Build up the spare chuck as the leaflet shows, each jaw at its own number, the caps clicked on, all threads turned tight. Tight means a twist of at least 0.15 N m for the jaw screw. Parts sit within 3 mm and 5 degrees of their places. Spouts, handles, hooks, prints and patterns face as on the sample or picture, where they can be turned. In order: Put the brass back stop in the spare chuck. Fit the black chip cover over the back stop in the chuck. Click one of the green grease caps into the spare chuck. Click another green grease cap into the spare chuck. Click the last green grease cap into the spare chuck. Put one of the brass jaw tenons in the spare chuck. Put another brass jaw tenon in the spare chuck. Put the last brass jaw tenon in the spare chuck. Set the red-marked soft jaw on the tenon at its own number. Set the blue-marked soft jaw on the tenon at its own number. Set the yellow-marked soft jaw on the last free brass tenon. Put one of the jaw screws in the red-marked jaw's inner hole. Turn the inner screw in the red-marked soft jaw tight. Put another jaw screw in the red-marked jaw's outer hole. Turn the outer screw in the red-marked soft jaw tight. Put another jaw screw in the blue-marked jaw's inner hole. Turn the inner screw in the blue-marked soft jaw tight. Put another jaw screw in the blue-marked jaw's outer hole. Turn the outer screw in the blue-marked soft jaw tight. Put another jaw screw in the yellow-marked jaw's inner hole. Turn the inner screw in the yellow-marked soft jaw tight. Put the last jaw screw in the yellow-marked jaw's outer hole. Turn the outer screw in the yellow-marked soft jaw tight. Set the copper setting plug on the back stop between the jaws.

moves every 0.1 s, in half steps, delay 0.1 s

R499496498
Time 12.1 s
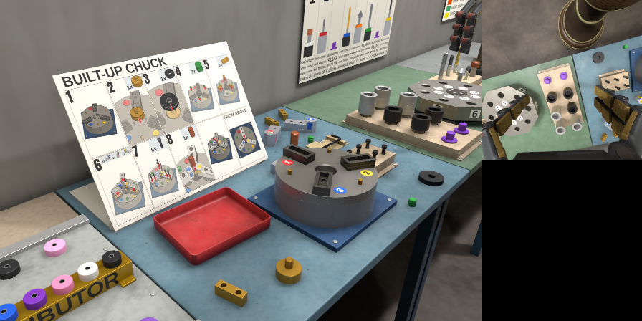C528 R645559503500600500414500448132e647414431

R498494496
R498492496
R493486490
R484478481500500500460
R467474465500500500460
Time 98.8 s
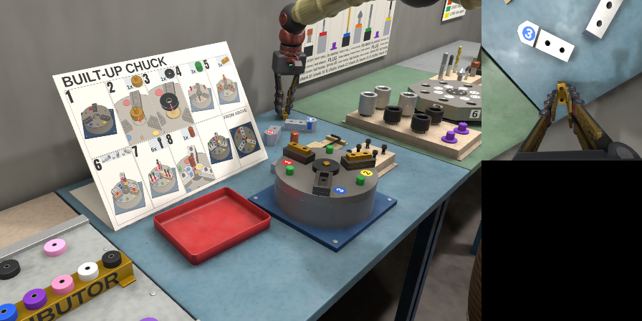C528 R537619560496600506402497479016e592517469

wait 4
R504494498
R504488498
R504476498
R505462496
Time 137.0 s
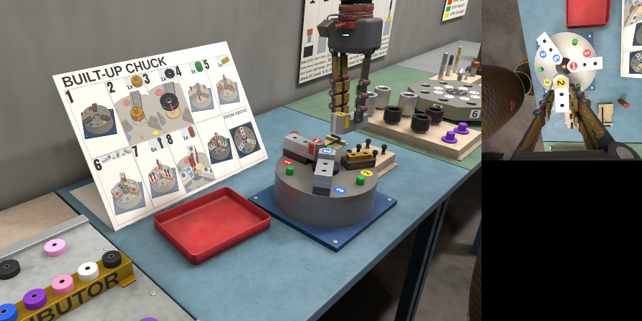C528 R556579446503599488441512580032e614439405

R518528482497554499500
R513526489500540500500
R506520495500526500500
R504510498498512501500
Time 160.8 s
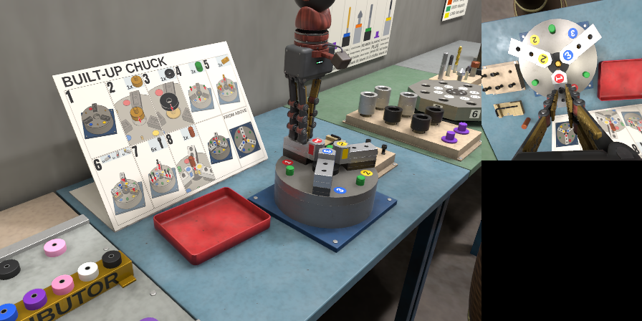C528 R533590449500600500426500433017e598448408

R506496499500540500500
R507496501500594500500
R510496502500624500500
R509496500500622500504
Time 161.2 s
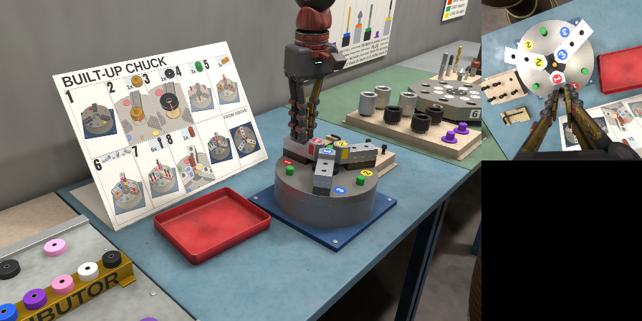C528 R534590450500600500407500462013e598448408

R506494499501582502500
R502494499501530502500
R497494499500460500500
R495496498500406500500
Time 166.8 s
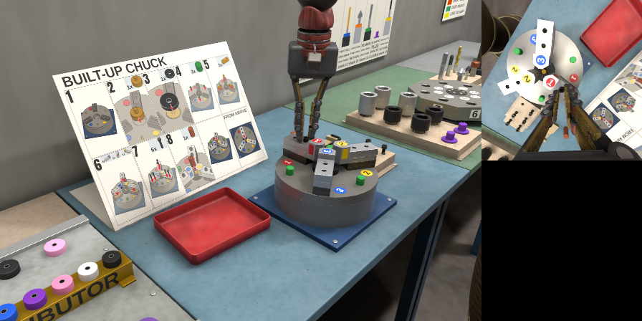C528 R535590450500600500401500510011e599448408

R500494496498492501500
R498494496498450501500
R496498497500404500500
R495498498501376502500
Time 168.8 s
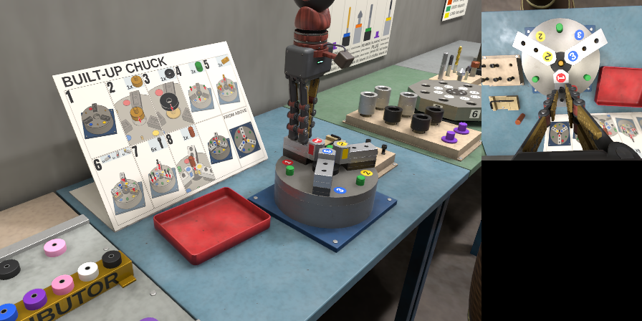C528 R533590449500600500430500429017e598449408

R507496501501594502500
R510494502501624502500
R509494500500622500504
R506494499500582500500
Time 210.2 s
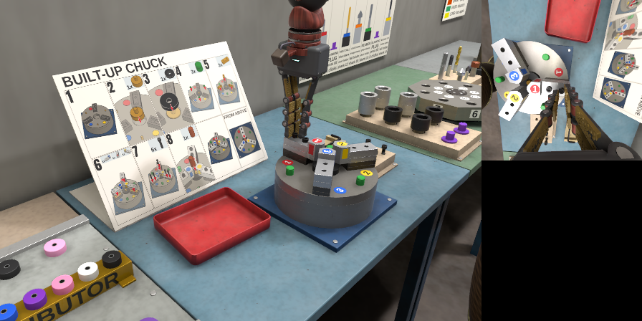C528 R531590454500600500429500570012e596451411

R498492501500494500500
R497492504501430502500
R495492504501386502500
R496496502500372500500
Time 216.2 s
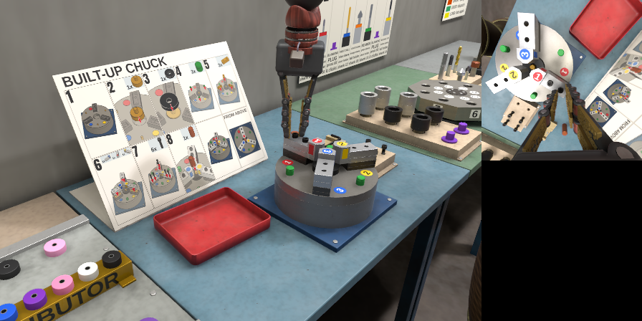C528 R530590455500600500400500506018e596451411

R496500497500372500500
R496498495500372500500
R497498495500380500492
R502496495501418502500
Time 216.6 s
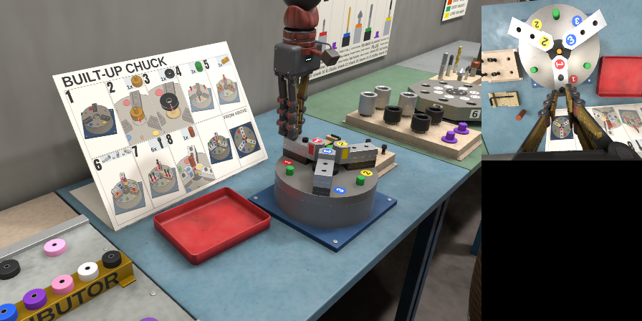C528 R528590455500600500433500426018e595452411

R503496496500470500500
R505496502500540500500
R505496506500594500500
R508496507500622500500
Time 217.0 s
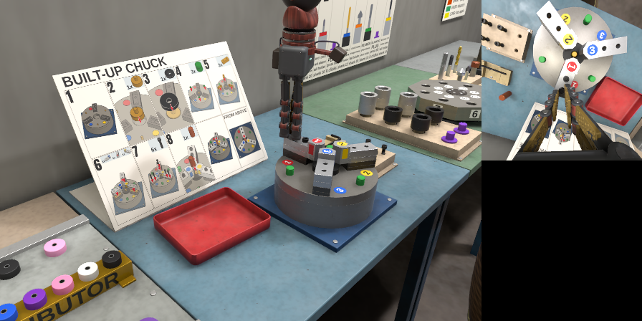C528 R528590454500600500454500411012e595451411

R509496505500630500497
R509496505500630500497
R510496502502630499497
R509496500502628499497
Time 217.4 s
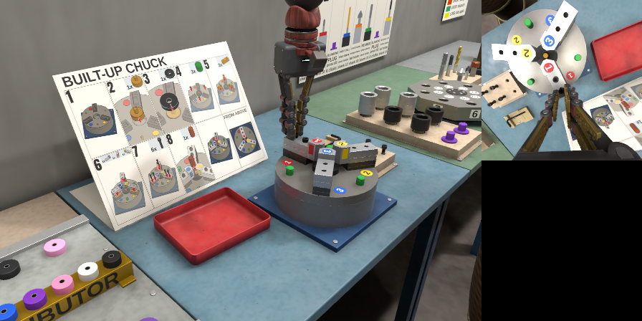C528 R530590455500600499403500478012e595451411

R508496498500628500500
R507496497500628500500
R505496496500622500506
R503494496500582500500
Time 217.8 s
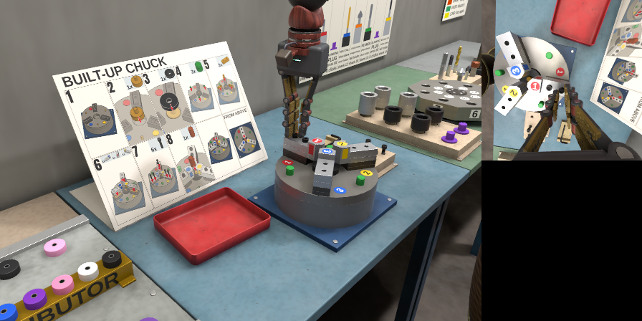C528 R531590454500600500421500562011e596451411

R500494500501530502500
R497494504501460502500
R499498503500406500500
R499498503500378500500
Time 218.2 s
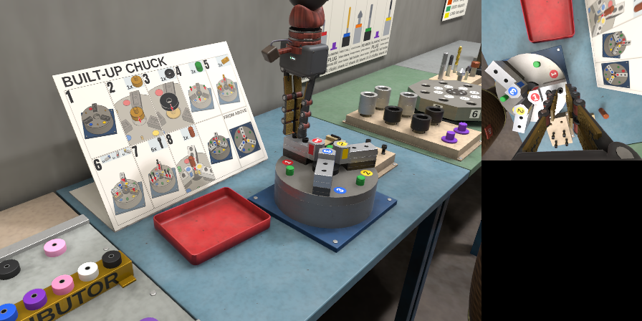C528 R531590454500600500440500580018e596451411

R497498504500372500500
R496496500501372502500
R495496498501370502500
R496496497501370502500
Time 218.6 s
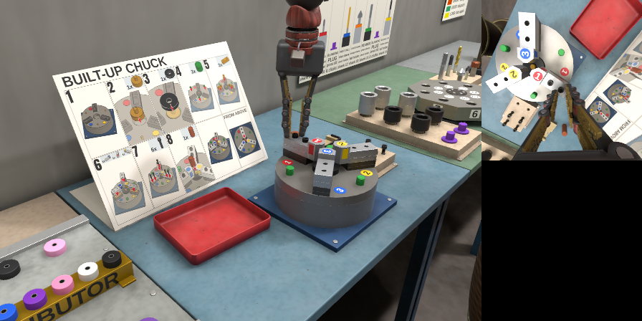C528 R530590455500600500400500506018e596451411

R496498497500370500500
R497498495500372500500
R497496495500380500492
R500496496500418500500
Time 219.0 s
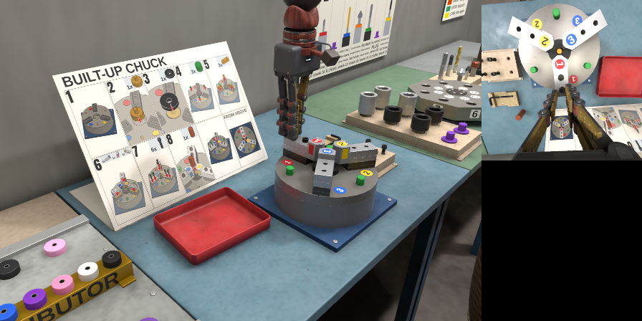C528 R528590455500600500434500425018e595452411

R504496498500470500500
R505498502500540500500
R506496504500594500500
R508496503500622500500
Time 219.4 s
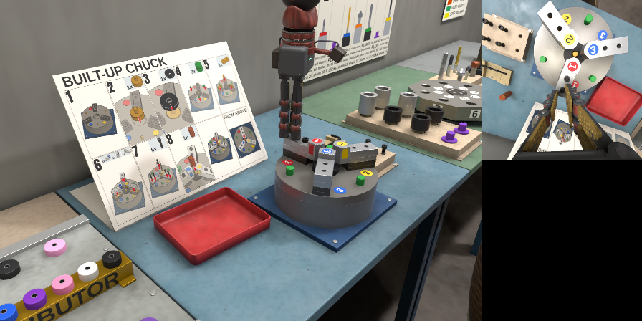C528 R528590454500600500454500411018e595452411

R508496503500628500500
R510496502500628500500
R509496500500630500500
R510496497500630500500
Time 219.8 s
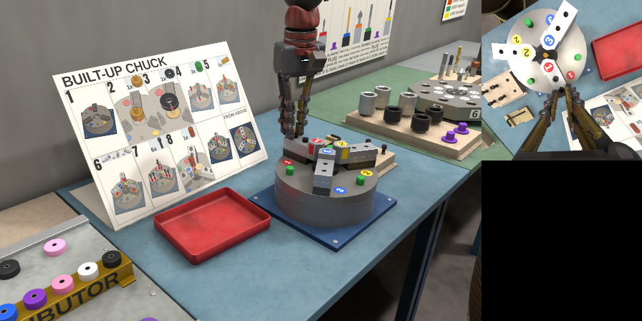C528 R529590455500600500403500477014e595451411

R507498497500628500497
R506498495500628500500
R505498496500622500506
R501496497500582500500
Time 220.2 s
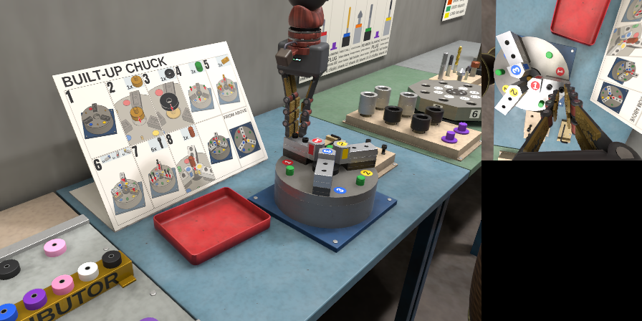C528 R531590455500600500422500562011e596451411

R497496499500530500500
R495496503501460502500
R494496505501406502500
R493496503501376502500
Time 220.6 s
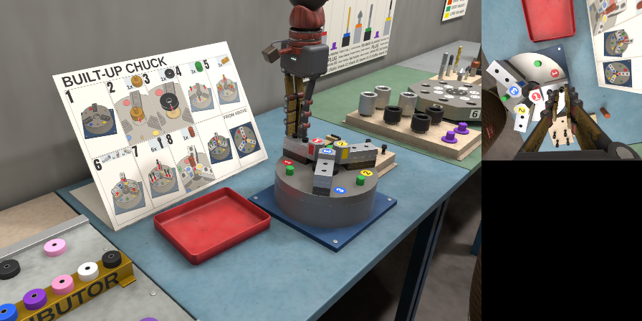C528 R531590454500600499440501580014e596451411

R496496502501370502500
R496496502501370502500
R496496502501370502500
R496498497501370502500
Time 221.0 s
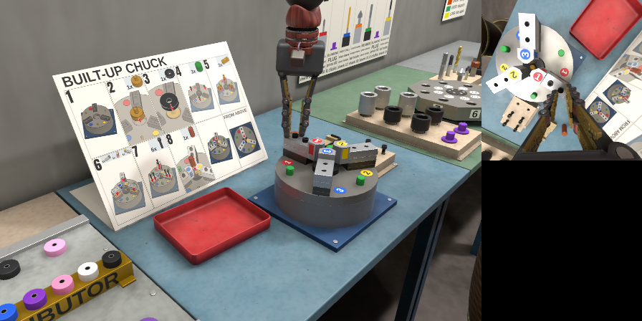C528 R530590455500600500400500506017e596451411

R496498495500372500500
R497498495500372500500
R497496495500378500492
R500496496500418500500
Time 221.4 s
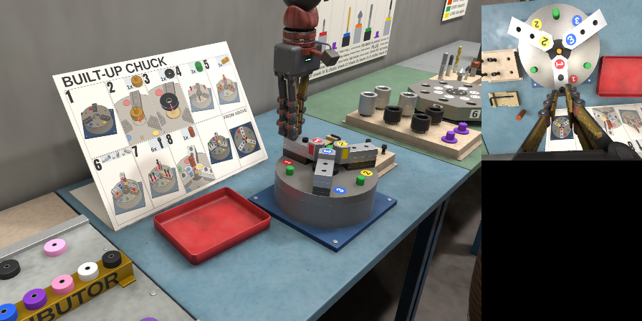C528 R528590455500600500433500426017e595452411

R504496498500470500500
R505496502500540500500
R506496504500594500500
R507496505500624500500
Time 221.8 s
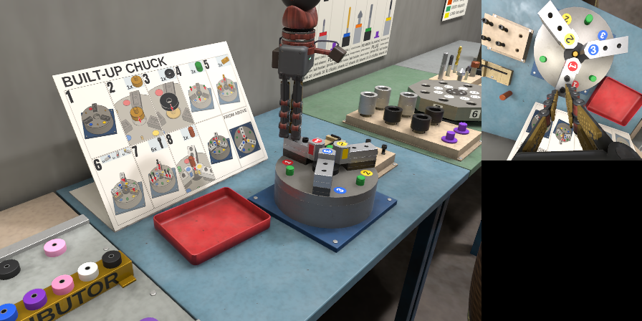C528 R528590454500600500455500411016e595452411

R508496507501630502500
R509496505501630502500
R508496503502630499497
R509496500502630499497
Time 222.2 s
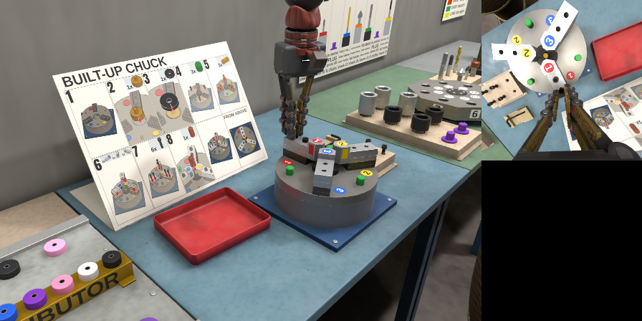C528 R530590455500600499403500477012e595451411

R508496498500630500497
R506496499500630500500
R505496497500622500500
R502496499502580499500
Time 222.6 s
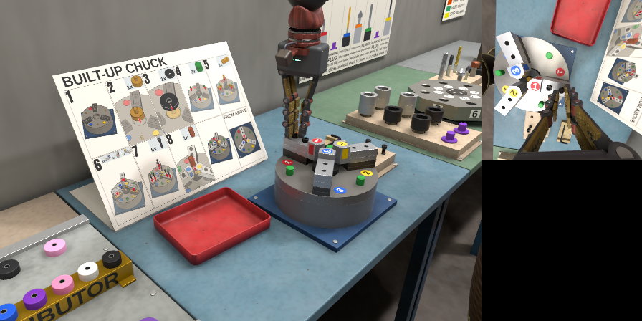C528 R531590454500600499421501562012e596451411

R500496500503534501500
hold
R499496503
hold
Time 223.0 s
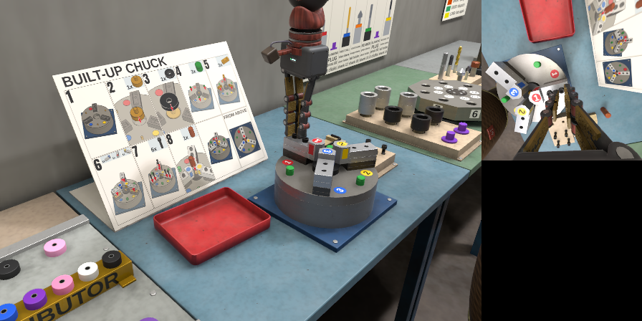C528 R532590454501600500448500585012e596451411

R499494503501502502505
R498494501501504502500
R498492501501480502500
R495492504501434502500
R497496504501398502500
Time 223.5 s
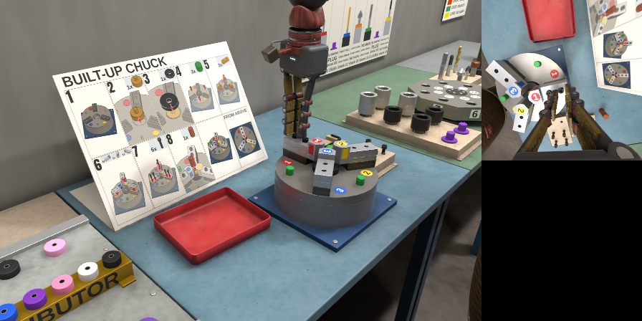C528 R531590454500600500441500580017e596451411

R499498503500384500500
R497498504500382500500
R496498500500382500500
R495498498501382502500
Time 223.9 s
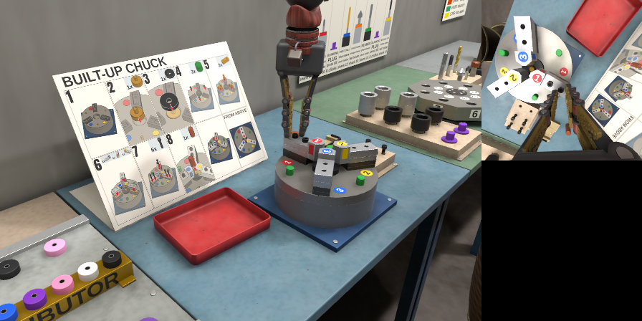C528 R530590455500600500401500514017e596451411

R496496497501382502500
R498496496500382500500
R498496496500382500500
R498498496500404500483
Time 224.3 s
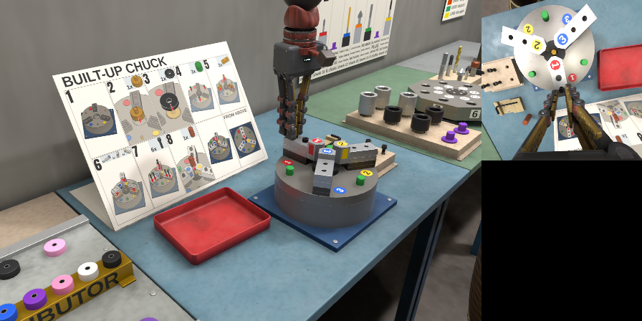C528 R529590454500600500423500437017e595451411

R501498497500446500500
R504496498500500500500
R505496502500552500500
R506496504500586500500
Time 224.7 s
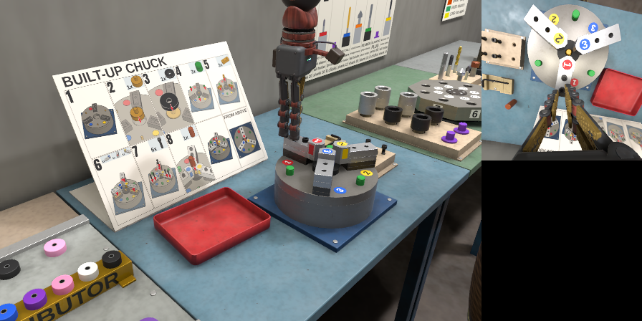C528 R528590454500600500442500419013e595452411

R508496503500598500500
R508496503501600502500
R507496501500598500500
R506496499500578500500
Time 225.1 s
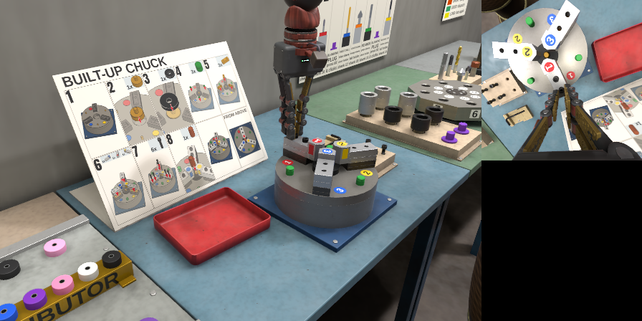C528 R529590455500600500404500473012e595451411

R504496498500542500500
hold
hold
hold
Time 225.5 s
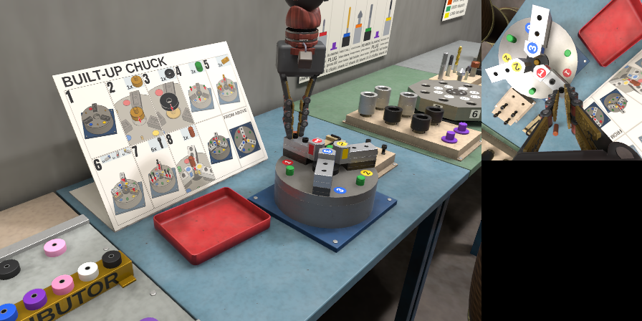C528 R530590455500600500400500500012e595451411

R504494498500546500500
R507494497500592500500
R506494495501618502500
R506494495501612502500
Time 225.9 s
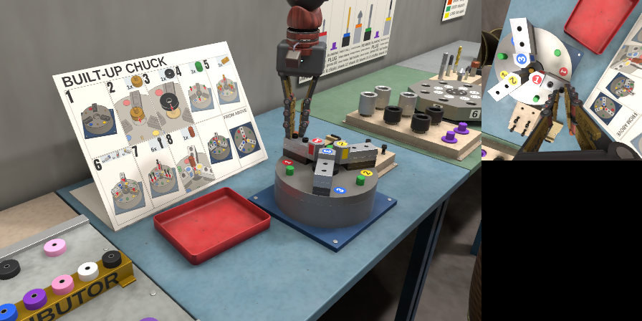C528 R531590455500600500408500539012e596451411

R502494495500574500500
hold
R499494498
R499494498499500503500
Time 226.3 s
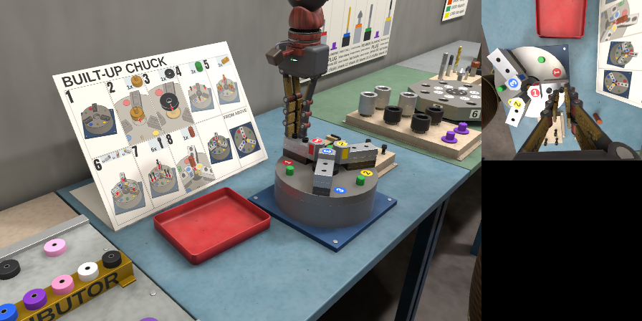C528 R531590454501600500433501574012e596451411

hold
hold
R499494498501502502510
R499492498501504502505
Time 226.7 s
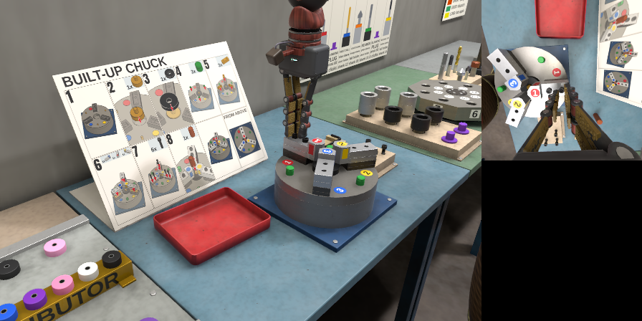C528 R531590454501600500433501574012e596451411

hold
R497492499499494503500
R496492500499458503500
R496494502499420503500
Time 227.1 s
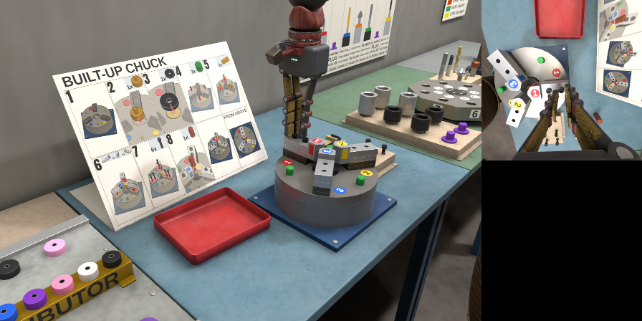C528 R531590454500600500432500573016e596451410

R498498501500398500500
R499498503500394500500
R498496501500392500500
R497496499501392502500
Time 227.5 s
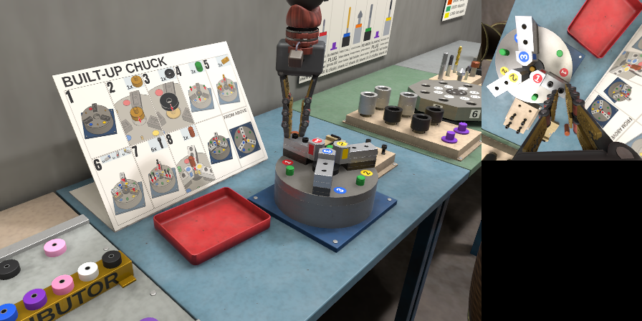C528 R530590455500600500401500512017e596451411

R496496497501392502500
R498498496500394500500
R498498496500394500500
R498498496500400500483
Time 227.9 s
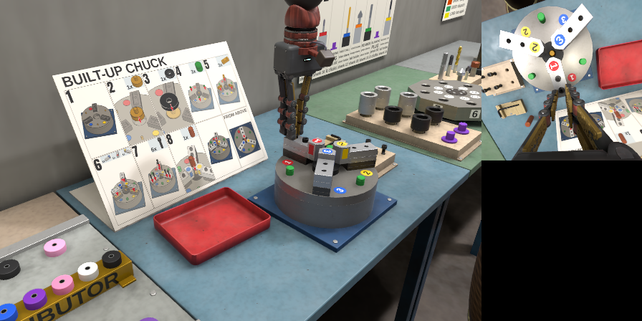C528 R529590454500600500419500442017e595451411

R501496497500432500500
R502496499500474500500
R503496501500528500500
R505496502500570500500
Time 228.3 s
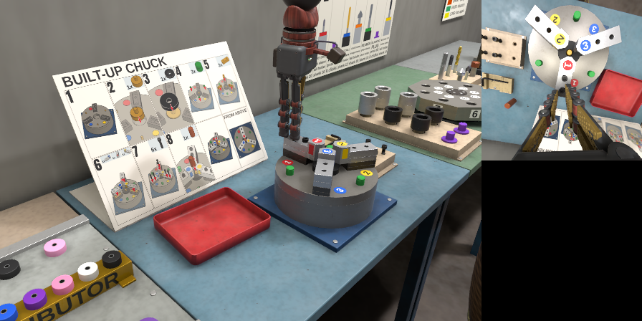C528 R528590454500600500446500416016e595451411

R508496503500594500500
R508496503500600500500
R507496501500600500500
R507496501500592500500
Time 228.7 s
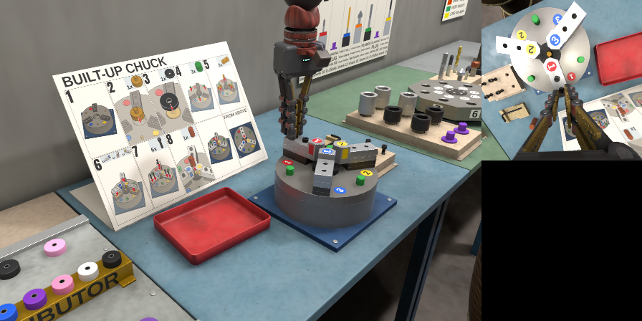C528 R529590455500600500406500465012e595451411

R506496499500560500500
R504496498
hold
hold
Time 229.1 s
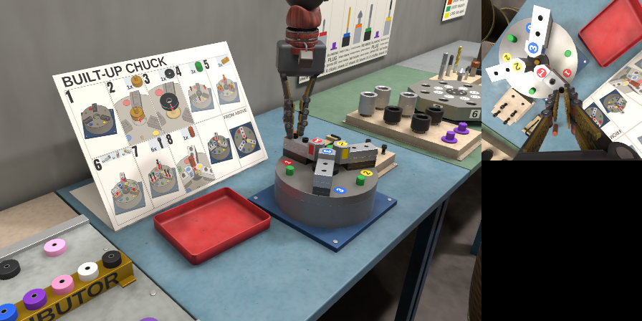C528 R530590455500600500400500499011e596451411

R504496498500520500500
R504496498500536500500
R503496496500532500500
R503496496
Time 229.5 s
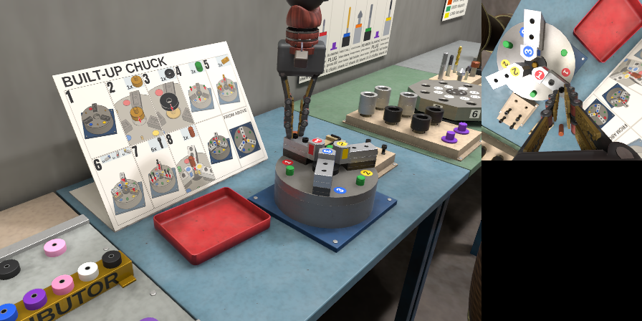C528 R530590455500600500401500513011e596451411

hold
hold
R502496499500500500500
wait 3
R502496499500500500510
R502496499500500500508
hold
hold
